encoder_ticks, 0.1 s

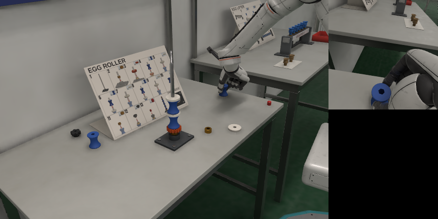R joints 15 31 107 -83 48 145, 651 -305 36, 43 -14 -89, -31 -95 0, 9, tips 21 44 176, 22 88 178, 9 62 93, -14 58 82, -30 58 75. Torso joints 405. Base. Camera 99 982 617, 52 -73 -44, -83 -56 -5
2221,2401,3265,1109,2592,3694,9,21,44,176,22,88,178,9,62,93,-14,58,82,-30,58,75,405,0,0,2048

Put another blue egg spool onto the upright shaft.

2210,2386,3273,1118,2603,3685,0,23,61,172,25,72,172,9,62,90,-15,58,81,-30,59,73,405,0,0,2048
